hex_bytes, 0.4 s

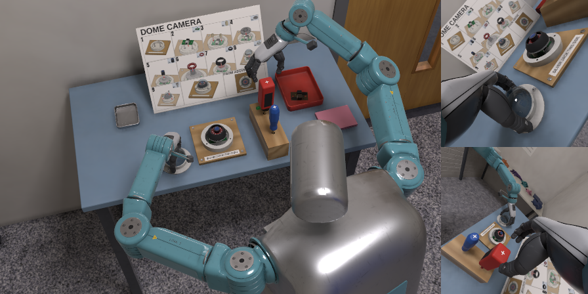R 94 1228 1162, 0 100 0, -96 0 -30, 62, tips 15 8 124, 24 85 125, 6 85 125. L -202 1461 1025, -1 100 0, -5 0 -100, 79, tips 15 0 125, 24 -93 126, 6 -93 125. Base. Camera 1487, -3 81 59, 100 4 0

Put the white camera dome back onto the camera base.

8008008008008008005AA8008008008008008008008008008008008008008008007218126987DB7F48B18018058B07E5800800800
